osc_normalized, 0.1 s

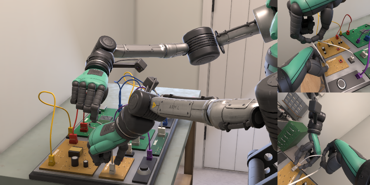R 499 234 155, 2 49 -87, -25 85 47, 0, tips 18 38 107, 20 50 108, 6 44 67, -10 41 59, -21 41 54. L 461 220 64, 2 -37 -93, -100 -3 -1, 3, tips 16 -34 124, 16 -59 125, 6 -44 70, -10 -40 62, -22 -39 55. Base. Camera 183 1013 514, 25 -91 -32, -97 -26 0

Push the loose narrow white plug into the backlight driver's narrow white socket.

[0.000, 0.000, 0.000, 0.000, 0.000, 0.000, 1.00, 0.000, 0.000, 0.000, 0.000, 0.000, 0.000, 0.000, 0.000, 0.000, 0.000, 0.000, 0.000, 0.000, 0.000, 0.000, 0.001, 0.022, 0.025, 0.000, 0.000, 0.000, 0.46, 0.000, 0.000, 0.000, 0.000, 0.000, 0.000, 0.000, 0.000, 0.000, 0.000, 0.000, 0.000, 0.000, 0.000, 0.000, 0.000, 0.000, 0.000]
